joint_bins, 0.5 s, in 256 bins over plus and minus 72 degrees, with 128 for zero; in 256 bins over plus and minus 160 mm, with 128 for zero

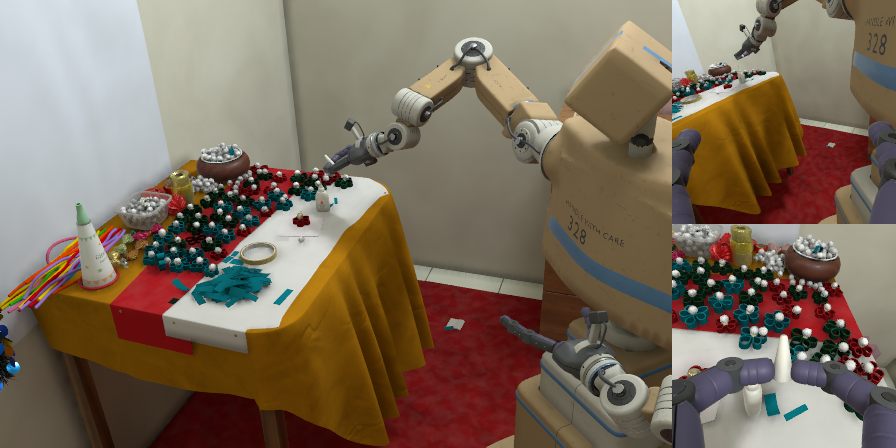R joints 21 113 -26 122 -53 -48 -115, 384 -683 125, 55 -70 -45, -75 -65 10, 9, tips 0 -14 130, 0 12 130. L joints 34 49 -19 121 -58 38 139, 304 106 131, -16 -99 -7, -98 16 -13, 126, tips 0 75 146, 0 -74 147. Torso joints 307. Camera 945 878 869, -30 -82 -49, -92 38 -8

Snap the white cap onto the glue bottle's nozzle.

95 101 158 124 130 73 127 0 128 129 127 128 126 127 128 128 128 128 128 128 128 255 128 128 128 128 128 128 128
